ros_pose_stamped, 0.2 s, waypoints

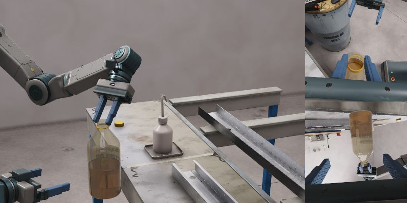R 711 -144 1109, 26 95 -17, -96 26 0, 110. L 741 78 1208, -2 -71 -71, -100 3 -1, 33. Camera 1484 -1106 1771, -41 84 -34, 90 44 0
right_pose: {position: {x: 0.7105, y: -0.1440, z: 1.1089}, orientation: {x: -0.463, y: 0.608, z: 0.392, w: 0.512}}
right_gripper: {position: 0.1096}
left_pose: {position: {x: 0.7414, y: 0.0775, z: 1.2076}, orientation: {x: 0.643, y: -0.663, z: 0.269, w: 0.273}}
left_gripper: {position: 0.0327}

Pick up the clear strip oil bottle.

right_pose: {position: {x: 0.7091, y: -0.1433, z: 1.1099}, orientation: {x: -0.459, y: 0.611, z: 0.389, w: 0.514}}
left_pose: {position: {x: 0.7399, y: 0.0089, z: 1.2111}, orientation: {x: 0.610, y: -0.693, z: 0.255, w: 0.286}}
left_gripper: {position: 0.0000}
